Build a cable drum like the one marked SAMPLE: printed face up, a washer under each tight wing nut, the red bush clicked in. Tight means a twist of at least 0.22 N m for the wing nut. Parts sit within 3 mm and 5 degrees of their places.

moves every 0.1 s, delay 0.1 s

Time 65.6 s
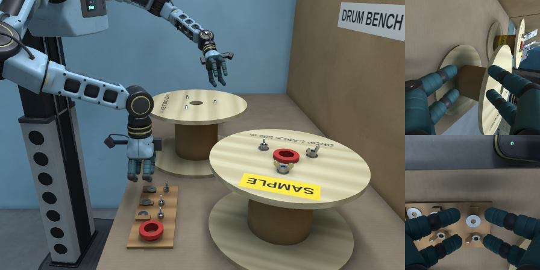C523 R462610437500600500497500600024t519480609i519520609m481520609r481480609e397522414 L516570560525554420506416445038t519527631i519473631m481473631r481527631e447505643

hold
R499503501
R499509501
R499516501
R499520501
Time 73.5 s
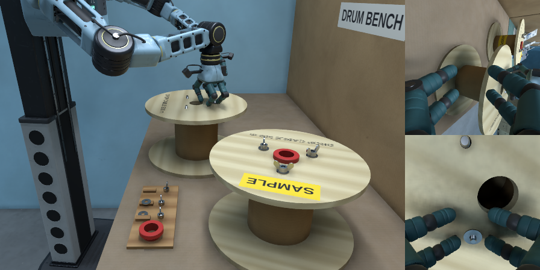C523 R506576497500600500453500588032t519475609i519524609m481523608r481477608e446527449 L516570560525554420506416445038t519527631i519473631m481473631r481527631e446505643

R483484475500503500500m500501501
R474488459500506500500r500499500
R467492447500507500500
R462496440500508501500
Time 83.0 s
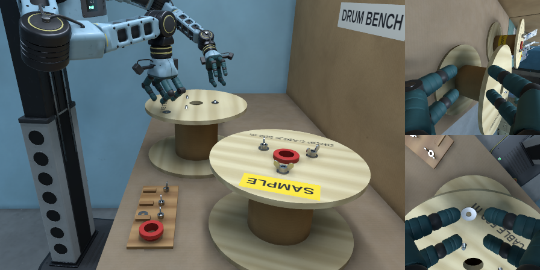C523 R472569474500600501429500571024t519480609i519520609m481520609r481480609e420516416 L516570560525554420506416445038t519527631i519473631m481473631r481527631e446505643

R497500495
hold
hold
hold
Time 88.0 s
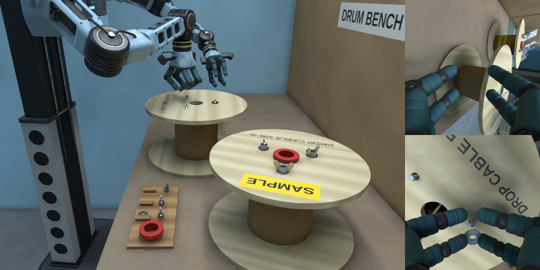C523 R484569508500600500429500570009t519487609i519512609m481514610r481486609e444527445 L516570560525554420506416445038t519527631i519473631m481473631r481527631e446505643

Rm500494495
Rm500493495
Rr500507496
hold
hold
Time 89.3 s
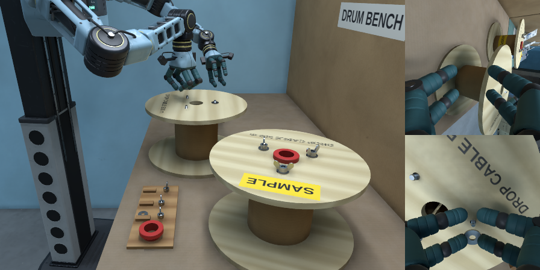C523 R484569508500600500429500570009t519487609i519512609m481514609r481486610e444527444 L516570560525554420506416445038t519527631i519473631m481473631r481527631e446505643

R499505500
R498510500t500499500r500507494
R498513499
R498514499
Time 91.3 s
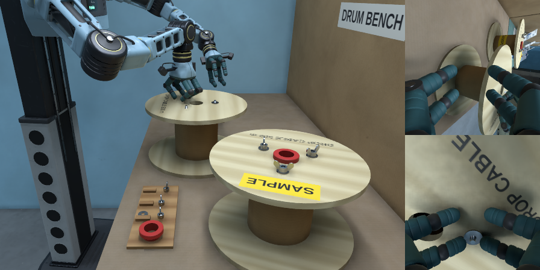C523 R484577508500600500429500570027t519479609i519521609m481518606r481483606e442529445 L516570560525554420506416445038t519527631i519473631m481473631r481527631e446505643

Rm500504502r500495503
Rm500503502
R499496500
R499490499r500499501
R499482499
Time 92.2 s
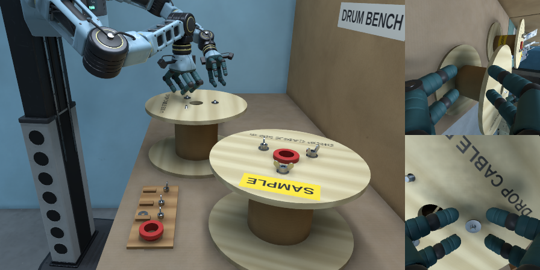C523 R484570508500600500429500570028t519478609i519522609m481522609r481478609e444527444 L516570560525554420506416445038t519527631i519473631m481473631r481527631e446505643

R499494499
hold
hold
hold
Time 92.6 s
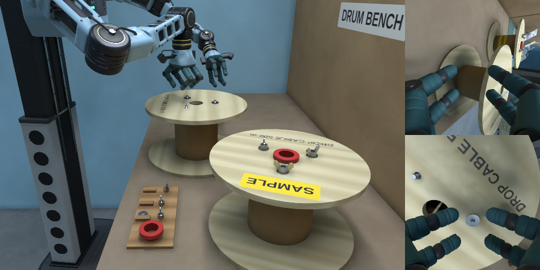C523 R484568508500600500429500570028t519478609i519522609m481522609r481478609e445525444 L516570560525554420506416445038t519527631i519473631m481473631r481527631e446505643

Rt500499502i500501502m500501502r500499502
Rt500491510i500508510m500509510r500492510
Rt500478519i500524520m500524520r500476520
Rt500465519i500536520m500536520r500464520
Rt500467511i500534512m500534512r500466512
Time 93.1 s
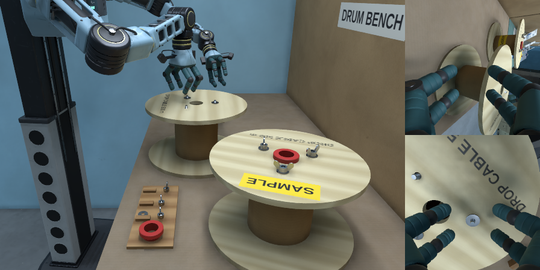C523 R484568508500600500429500570072t519455629i519543628m481543628r481457628e445525444 L516570560525554420506416445038t519527631i519473631m481473631r481527631e446505643

Ri500520504m500520504r500480504
Rt500491499i500511499m500511499r500489499
Ri500505499m500504499
hold
R499499497t500510500i500490500m500490500r500509500
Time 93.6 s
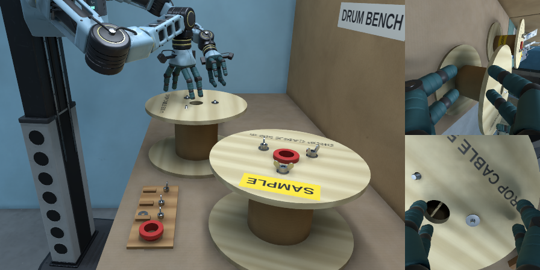C523 R484568508500600500429500570112t519434631i519566631m481565631r481435631e445525444 L516570560525554420506416445038t519527631i519473631m481473631r481527631e446505643

R498499491500499500500t500513500i500488500m500487500r500512500
R497498481500497500500t500512500i500489500m500488500r500512500
R495497465500494500500t500511500i500489500m500489500r500511500
R494496450500491500500t500512500i500489500m500488500r500511500
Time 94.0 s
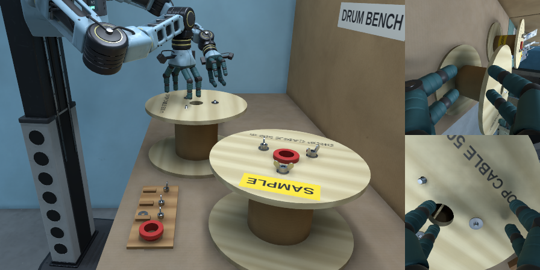C523 R484567503500600500427500568087t519449631i519553631m481551631r481448631e443524440 L516570560525554420506416446038t519527631i519473631m481473631r481527631e446505643

R493495438500489500500t500512500i500489500m500488500r500511500
R492495431500488500500t500511500i500489500m500489500r500511500
R492494428500487500500t500512500i500489500m500489500r500511500
R492494428500487500500t500512500i500489500m500488500r500511500
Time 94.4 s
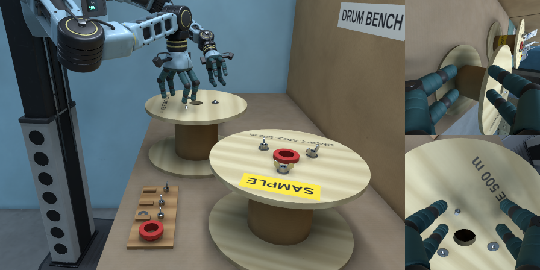C523 R482566482500600500418500558059t519464631i519539631m481538631r481461631e432519424 L516570560525554420506416445038t519527631i519473631m481473631r481527631e446505643

R492493428500487500500t500511500i500488500m500488500r500512500
R491493428499487501500t500505500i500488500m500495500r500511500
R491493427499487501500t500504500i500495500m500494500r500506500
R491494428499487500500i500497499m500497499r500503499
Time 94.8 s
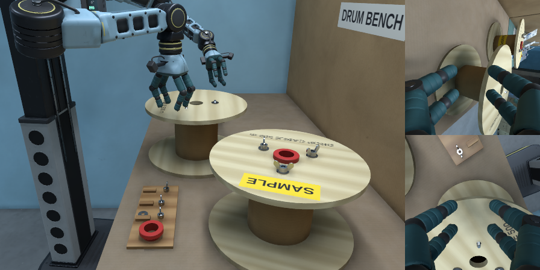C523 R479564459500600500411500545037t519474631i519527632m481528631r481473632e418509412 L516570560525554420506416445038t519527631i519473631m481473631r481527631e446505643

R492494428500487500500t500509498i500490497m500488497r500511497
R492494428499487500500t500501500i500498500m500498500r500502500
R492493428499487500500t500498500
R492493428499487500500r500497501
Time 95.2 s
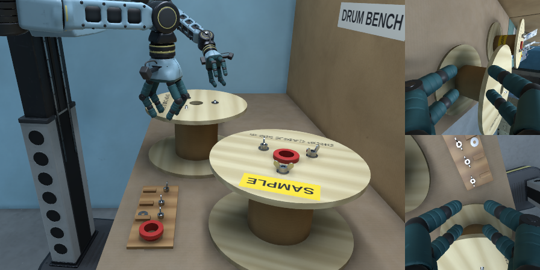C523 R477562435500600501405500531030t519477631i519523631m481523631r481477631e407498406 L516570560525554420506416445038t519527631i519473631m481473631r481527631e446505643

R492494428499487500500
R492499430499486500500
R493510434499485500500
R494524445500483500500
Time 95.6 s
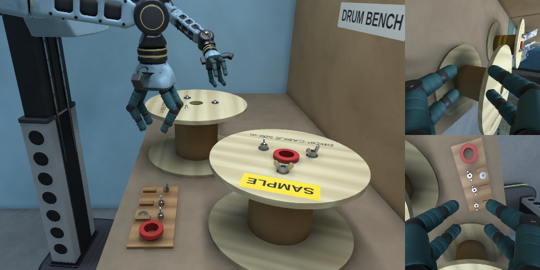C523 R475562412499600500401499516033t519475631i519525631m481524631r481476631e400492405 L516570560525554420506416445038t519527631i519473631m481473631r481527631e446505643

R496541463500483499500
R499554482499483499500
R500564500499485499500
R502568511499486499500
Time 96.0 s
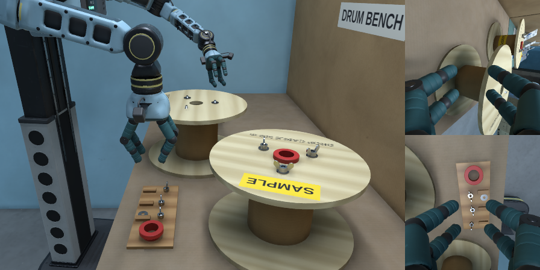C523 R475577403500600501400500498033t519475631i519525631m481524631r481476631e403497406 L516570560525554420506416445038t519527631i519473631m481473631r481527631e447505643

R502568517499487499500
R502564518499488499500
R502556517499489499500
R502545515499491499500
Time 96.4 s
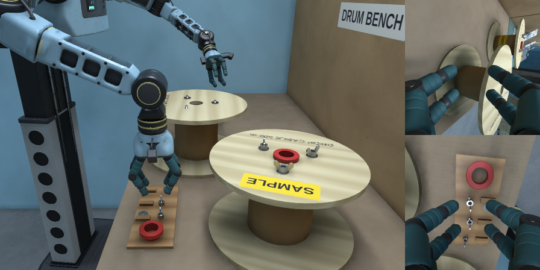C523 R476598407500600501401500484033t519475631i519525631m481524631r481476631e408508409 L516570560525554420506416445038t519527631i519473631m481473631r481527631e447505643

R501533512499494500500
R500521509499496500500
hold
R499504503
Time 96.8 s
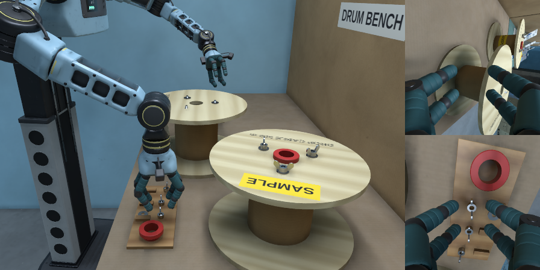C523 R476607410499600500402499478033t519475631i519525631m481524631r481476631e410513411 L516570560525554420506416445038t519527631i519473631m481473631r481527631e446505643

hold
hold
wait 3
R499499502
hold
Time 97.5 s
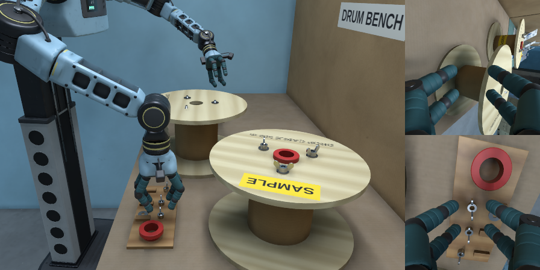C523 R476607410500600500402500478033t519475631i519525631m481524631r481476631e410513411 L516570560525554420506416445038t519527631i519473631m481473631r481527631e446505643

hold
hold
R500503500t500503500i500496500m500496500r500504500
R500507500500501500500t500505500i500494500m500495500r500505500
R499513501m500495500r500505500
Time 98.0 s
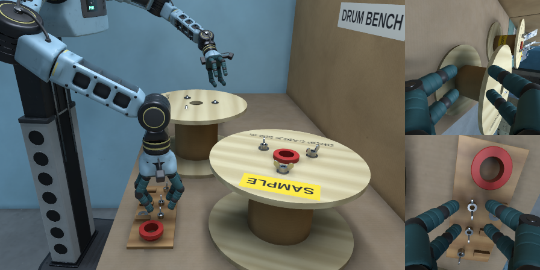C523 R476608410500600500402500478028t519478631i519522631m481522631r481478631e411514412 L516570560525554420506416445038t519527631i519473631m481473631r481527631e446505643

R499516501t500505500i500494500m500495500r500505500
R499515500t500505500i500494500m500495500r500505500
R499512501t500505500i500494500m500495500r500505500
Rt500505500i500494500m500495500r500505500
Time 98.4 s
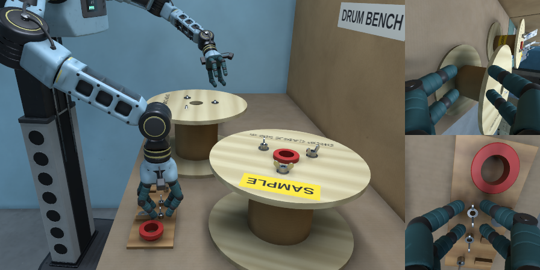C523 R476613410499600500402499479015t519484631i519515631m481516631r481484631e412517414 L516570560525554420506416445038t519527631i519473631m481473631r481527631e446505643

Rt500505500i500494500m500495500r500505500
Rt500505500i500494500m500495500r500505500
Rt500505500i500494500m500495500r500505500
Rt500505500i500494500m500495500r500505500
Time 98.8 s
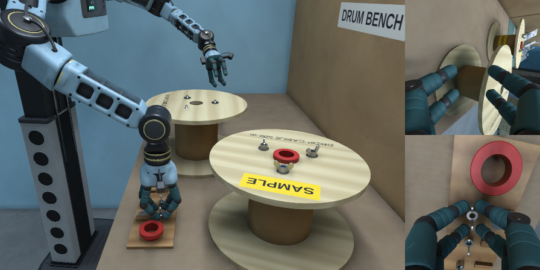C523 R476614410500600500402500479002t519490631i519508631m481510631r481490631e412517414 L516570560525554420506416445038t519527631i519473631m481473631r481527631e446505643

Rt500505500m500495500r500505500
Rt500502499i500496498m500497499r500503499
R499499500t500506497i500488494m500490495r500510495
R499494500t500511494i500481489m500483491r500516491
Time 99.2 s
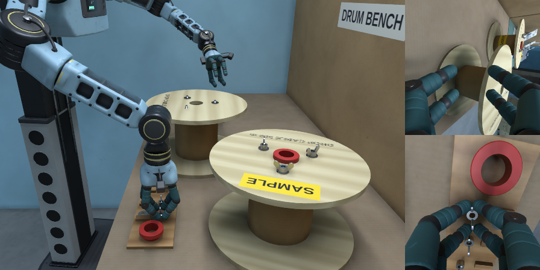C523 R476614410500600500402500479000t519492631i519507632m481508631r481492631e412517414 L516570560525554420506416445038t519527631i519473631m481473631r481527631e446505643

R500486501t500513494i500480489m500482490r500518490
R501474506t500512494
R503463513500498500500
R506453523500496500500
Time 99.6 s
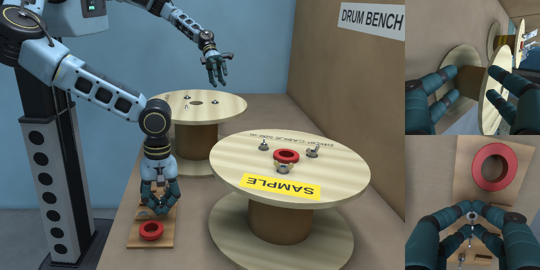C523 R477607412500600500402500478000t519493631i519506631m481507631r481493631e411513412 L516570560525554420506416445038t519527631i519473631m481473631r481527631e446505643

R509447531500494500500
R511443537501493500500
R512441540501493500500
R512441541501492501500
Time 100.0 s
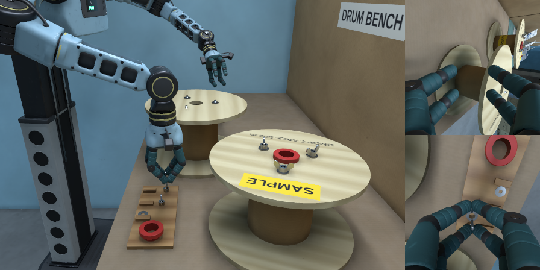C523 R480590423501600500404501472000t519493631i519506631m481507631r481493631e410507409 L516570560525554420506416445038t519527631i519473631m481473631r481527631e446505643

R513442541500492501500e513490500
R514446545500492501500e519497504
R515451549500492500500e523502507
R517459555501492500500e531509513
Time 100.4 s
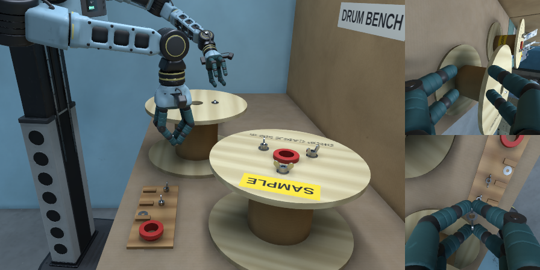C523 R485572437500600499407500463000t519493631i519506631m481507631r481493631e414505410 L516570560525554420506416445038t519527631i519473631m481473631r481527631e447505643

R519467560501492500500
R520478565501492501500
R521488567500492501500
R521495568500492500500
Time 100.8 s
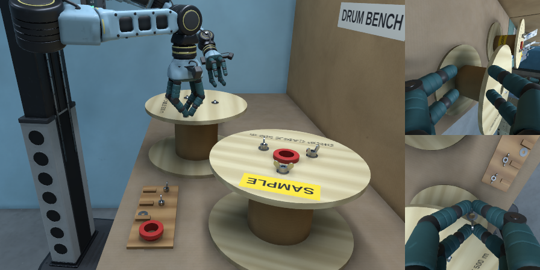C523 R492564457500600500411500455000t519493631i519506631m481507631r481493631e427510416 L516570560525554420506416445038t519527631i519473631m481473631r481527631e447505643

R521499568500492500500
R521500568500492499500
R521501568500492499500
R520501567500493499500
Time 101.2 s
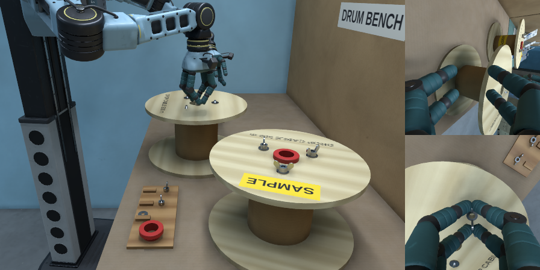C523 R499564479499600500415499447000t519493631i519506631m481507631r481493631e441515430 L516570560525554420506416445038t519527631i519473631m481473631r481527631e446505643

R519501564501493499500
R517501556501494499500
R514500546501495499500
R509500533500496499500
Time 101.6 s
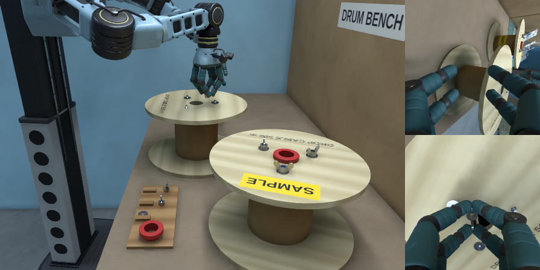C523 R505564498499600500419499441000t519493631i519506631m481507631r481493631e451516444 L516570560525554420506416445038t519527631i519473631m481473631r481527631e446505643

R506500522
R503500512
hold
hold
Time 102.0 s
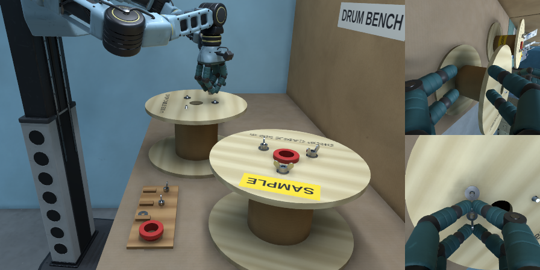C523 R507565504500600499420499440000t519493631i519506631m481507631r481493631e454516450 L516570560525554420506416445038t519527631i519473631m481473631r481527631e446505643

hold
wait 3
R498500497
hold
hold
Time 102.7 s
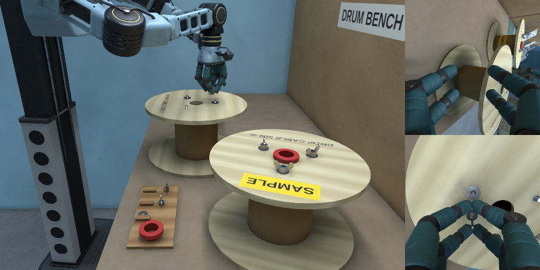C523 R507565504500600500420500440000t519493631i519506631m481507631r481493631e453516449 L516570560525554420506416445038t519527631i519473631m481473631r481527631e446505643

hold
hold
R502501495
R505503490
R508505486
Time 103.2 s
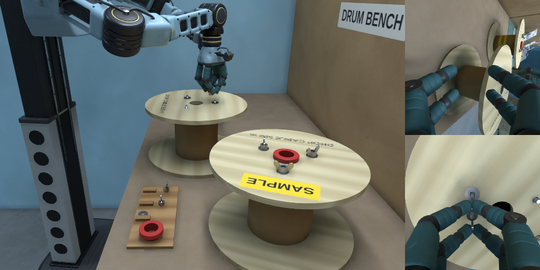C523 R508565503500600500420500440000t519493631i519506631m481507631r481493631e453516449 L516570560525554420506416446038t519527631i519473631m481473631r481527631e446505643

R508507485
R505508489
R502508494
R500506497
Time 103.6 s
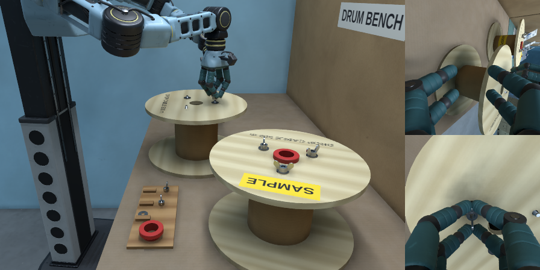C523 R510568499500600500420500440000t519493631i519506631m481507631r481493631e453516448 L516570560525554420506416445038t519527631i519473631m481473631r481527631e446505643

R499503499500503500500
R499501499500523500500
R499501499500546500500
R499501499500563500500
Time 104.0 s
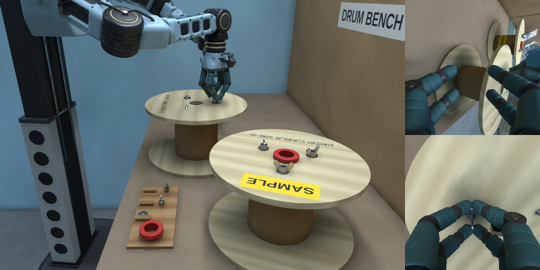C523 R510568499500600500410500456000t519493631i519506631m481507631r481493630e453517449 L516570560525554420506416446038t519527631i519473631m481473631r481527631e446505643

R499501499500571500500
R499501499500574499500
R499500499500575499500e495514509
R499500499500575500500
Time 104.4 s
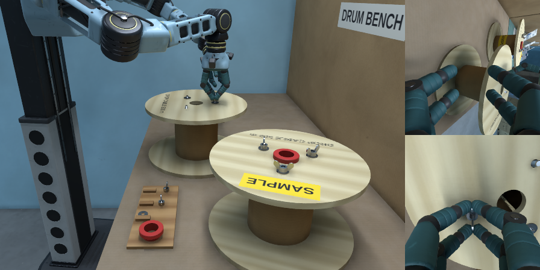C523 R510568499500600500406500534000t519493630i519506631m481507631r481493630e451520450 L516570560525554420506416446038t519527631i519473631m481473631r481527631e446505643

R499500499500575500500
R499500499500575500500
R499500499500575500500
R499500498500575499500e498506505
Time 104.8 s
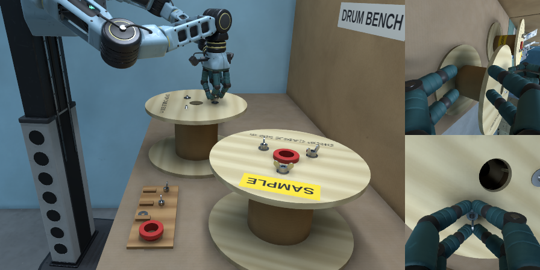C523 R510568499500600500463500593000t519493631i519506631m481507631r481493630e450524453 L516570560525554420506416445038t519527631i519473631m481473631r481527631e446505643

R499500498500571499500
R499499498500551500500
R499498499500529500500
hold
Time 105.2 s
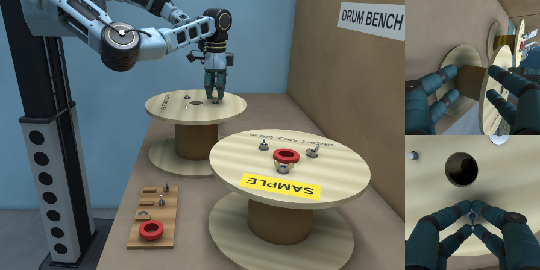C523 R510568499500600500526500597000t519493631i519506631m481507631r481493630e449526455 L516570560525554420506416446038t519527631i519473631m481473631r481527631e446505643

R499497499
hold
hold
R498493499500498500500
R498488499500493500500
